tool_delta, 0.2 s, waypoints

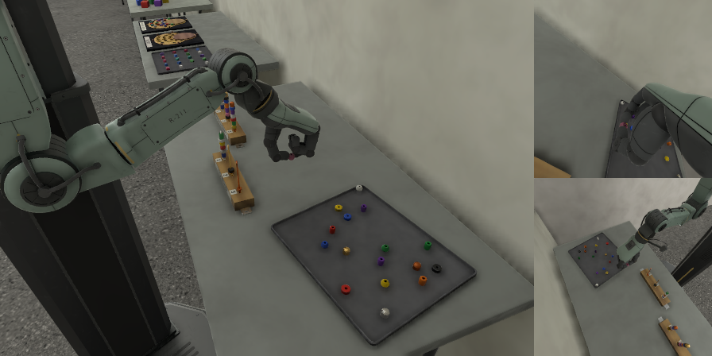R 43 460 665, 0 100 -1, 94 0 33, 2, tips 23 40 128, 25 69 131, 8 53 78, -13 50 70. Base. Camera 594, -2 61 79, 100 3 0

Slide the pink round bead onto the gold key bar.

R541468494501501500498t500503499i500497499m500500500r500500500 B500500500
